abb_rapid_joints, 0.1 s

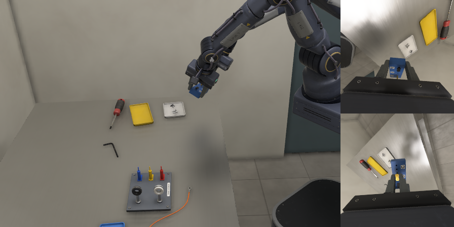R joints -50 80 20 50 -38 40 -42, 413 414 147, 22 49 -84, -84 -35 -42, 10. L joints 78 18 34 110 2 25 -124, 386 480 132, 46 -8 -89, 84 36 40, 44. Torso joints 536. Camera -668 1364 847, 70 -50 -51, -61 -79 -6
T_ROB_R: MoveAbsJ [-50.0,80.0,20.2,49.8,-37.6,40.2,-42.2], vmax, fine, tool0;
T_ROB_R: g_MoveTo 9.7;
T_ROB_L: MoveAbsJ [78.2,18.1,34.2,110.5,1.7,25.3,-124.3], vmax, fine, tool0;
T_ROB_L: g_MoveTo 43.7;
Set_torso [536.2];

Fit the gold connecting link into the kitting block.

T_ROB_R: MoveAbsJ [-51.3,81.5,20.4,47.0,-37.4,41.2,-42.2], vmax, fine, tool0;
T_ROB_R: g_MoveTo 0.0;
T_ROB_L: MoveAbsJ [78.3,18.1,34.4,110.5,1.9,25.3,-124.4], vmax, fine, tool0;
T_ROB_L: g_MoveTo 33.7;
